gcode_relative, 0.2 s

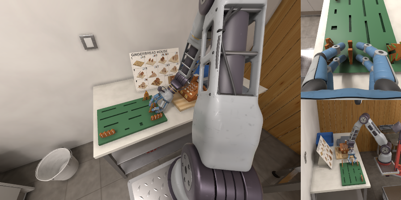R 680 -26 50, 0 71 -71, 100 0 0, 26, tips 19 -21 146, 18 21 147, -18 21 146, -18 -21 147. Base. Camera 290 159 531, 67 -27 -69, -38 -93 0

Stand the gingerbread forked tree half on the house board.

G91 G1 X0.0 Y0.0 Z0.0 A0.0 B0.0 C0.0 S17.2
M100 (thumb) 0.0 5.2 -0.1
M100 (index) 0.0 -4.9 -0.1
M100 (middle) 0.0 -4.5 -0.1
M100 (ring) 0.0 6.5 -0.2
